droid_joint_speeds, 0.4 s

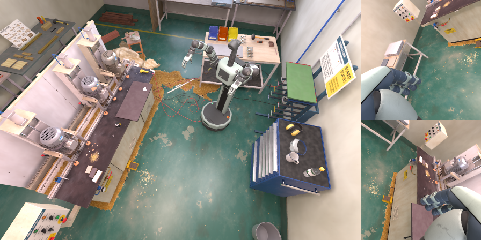R joints 155 -4 3 32 10 -86 -6, 554 -171 674, 0 0 -100, 100 0 0, 81, tips 13 -10 103, 18 89 104, 3 90 105, -11 90 102. L joints 170 7 -33 54 -67 -69 37, 463 320 646, 0 0 -100, -100 0 0, 81, tips 13 10 103, 18 -89 104, 3 -89 105, -11 -90 102. Torso joints 822. Base. Camera 1433 748 1803, -32 -38 -87, -75 66 -2

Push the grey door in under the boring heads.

[0.00, 0.00, 0.00, 0.00, 0.00, 0.00, 0.00, 0.00, 0.000, 0.000, 0.000, 0.000, 0.000, 0.000, 0.000, 0.000, 0.000, 0.000, 0.000, 0.000, 0.00, 0.00, 0.00, 0.00, 0.00, 0.00, 0.00, 0.00, 0.000, 0.000, 0.000, 0.000, 0.000, 0.000, 0.000, 0.000, 0.000, 0.000, 0.000, 0.000, 0.000, -0.005, -0.008, -0.432]
